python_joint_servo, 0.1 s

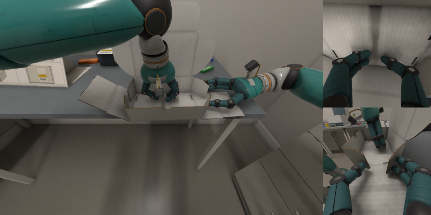R joints 35 32 -11 62 110 -86 -5, 470 -156 793, -4 96 -27, 100 3 -2, 64, tips 0 -35 146, 12 51 147, -12 41 146. L joints 64 25 -59 93 43 -86 -17, 483 1 779, 27 -7 -96, -1 100 -8, 24, tips 0 17 142, 12 -23 144, -12 -26 146. Torso joints 467. Base. Head 0 45. Camera 188 0 1019, 71 0 -70, 0 -100 0
right.servo_j([0.615, 0.559, -0.197, 1.090, 1.911, -1.500, -0.093])
right.gripper.move(0.064)
right.move_thumb(0.000, -0.035, 0.146)
right.move_index(0.012, 0.051, 0.147)
right.move_middle(-0.012, 0.041, 0.146)
left.servo_j([1.117, 0.434, -1.037, 1.621, 0.744, -1.505, -0.293])
left.gripper.move(0.024)
left.move_thumb(0.000, 0.017, 0.142)
left.move_index(0.012, -0.023, 0.144)
left.move_middle(-0.012, -0.026, 0.146)
torso.move(0.467)
base.move(0.000, 0.000, 0.000)
head.move(-0.001, 0.783)

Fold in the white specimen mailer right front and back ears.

right.servo_j([0.618, 0.559, -0.197, 1.092, 1.911, -1.499, -0.090])
right.gripper.move(0.062)
right.move_middle(-0.012, 0.038, 0.146)
left.servo_j([1.109, 0.434, -1.050, 1.605, 0.734, -1.500, -0.296])
left.gripper.move(0.035)
left.move_thumb(0.000, 0.026, 0.146)
left.move_index(0.012, -0.026, 0.146)
left.move_middle(-0.012, -0.025, 0.147)
torso.move(0.466)
